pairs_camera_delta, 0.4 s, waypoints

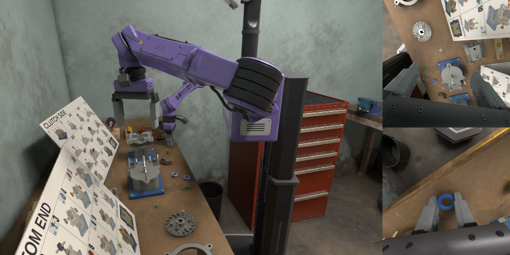R -113 82 1295, 1 94 34, -13 34 -93, 31. L -152 -14 674, 1 94 34, -98 -5 19, 94. Base. Camera 534, -1 -94 -34

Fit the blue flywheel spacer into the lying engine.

R: position x=-1 y=-71 z=-26 rotation rx=-0.2 ry=+0.0 rz=-0.4 grip=-31 | L: position x=+0 y=+0 z=+0 rotation rx=-0.1 ry=-0.6 rz=-0.2 | base forward=+0 left=+0 turn_left=+0.0
